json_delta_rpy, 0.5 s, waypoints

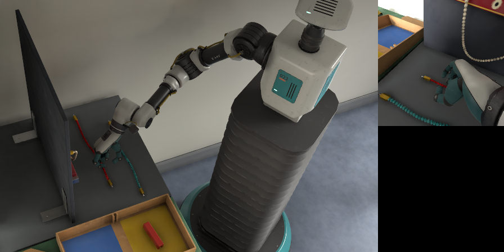R 441 -429 46, 18 36 -92, 88 -47 -1, 14, tips 17 26 106, 17 68 108, 6 43 74, -10 40 66, -21 39 60. Base. Camera 1317 264 1681, -58 -27 -77, -56 82 13

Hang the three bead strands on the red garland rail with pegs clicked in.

{"arm": {"position": {"x": 33.5, "y": 28.6, "z": -40.8}, "rotation": {"roll": 0.2, "pitch": -0.7, "yaw": 1.6}, "thumb": {"thumb_x": 0.2, "thumb_y": -0.8, "thumb_z": 0.5}, "index": {"index_x": 0.0, "index_y": 0.6, "index_z": 0.2}, "middle": {"middle_x": -0.2, "middle_y": 0.1, "middle_z": -0.5}, "ring": {"ring_x": -0.1, "ring_y": 0.3, "ring_z": -0.7}, "little": {"little_x": 0.3, "little_y": 0.1, "little_z": -0.6}}, "base": {"forward": 0.0, "left": -0.1, "turn_left": 0.0}}
